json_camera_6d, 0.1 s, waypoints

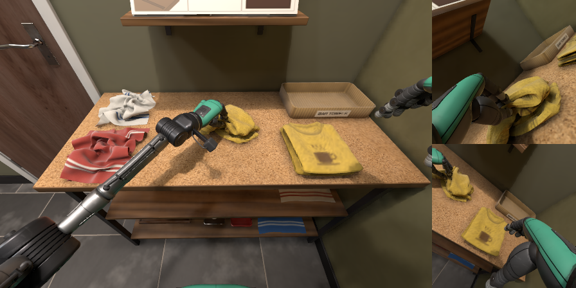R 328 -19 307, 0 68 74, 0 -74 68, 96, tips 15 -12 123, 21 106 124, 4 106 125, -13 107 122, -28 104 102. L 24 -82 614, 37 17 91, -48 88 3, 1, tips 15 -38 125, 21 -54 127, 4 -52 127, -12 -48 122, -28 -49 109. Base. Head 0 38. Camera 1256, 0 -68 -74
{"right": {"position": [0.328, -0.019, 0.307], "rotation": [-1.000, 0.000, 0.000, 0.000, -0.737, 0.675], "gripper": 0.096, "thumb": [0.015, -0.012, 0.123], "index": [0.021, 0.106, 0.124], "middle": [0.004, 0.106, 0.125], "ring": [-0.013, 0.107, 0.122], "little": [-0.028, 0.104, 0.102]}, "left": {"position": [0.024, -0.082, 0.614], "rotation": [0.795, 0.446, -0.411, -0.477, 0.878, 0.029], "gripper": 0.001, "thumb": [0.015, -0.038, 0.125], "index": [0.021, -0.054, 0.127], "middle": [0.004, -0.052, 0.127], "ring": [-0.012, -0.048, 0.122], "little": [-0.028, -0.049, 0.109]}, "base": [0.000, 0.000, 0.000], "head": [0.000, 0.661]}

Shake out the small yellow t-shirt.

{"right": {"position": [0.328, -0.019, 0.307], "rotation": [-1.000, 0.000, 0.000, 0.000, -0.738, 0.675], "gripper": 0.096, "thumb": [0.015, -0.012, 0.123], "index": [0.021, 0.106, 0.124], "middle": [0.004, 0.106, 0.125], "ring": [-0.013, 0.107, 0.122], "little": [-0.028, 0.104, 0.102]}, "left": {"position": [0.024, -0.095, 0.600], "rotation": [0.796, 0.441, -0.414, -0.476, 0.879, 0.022], "gripper": 0.000, "thumb": [0.020, -0.076, 0.107], "index": [0.019, -0.032, 0.116], "middle": [0.005, -0.039, 0.120], "ring": [-0.012, -0.048, 0.122], "little": [-0.028, -0.049, 0.109]}, "base": [0.001, 0.000, -0.001], "head": [-0.013, 0.660]}
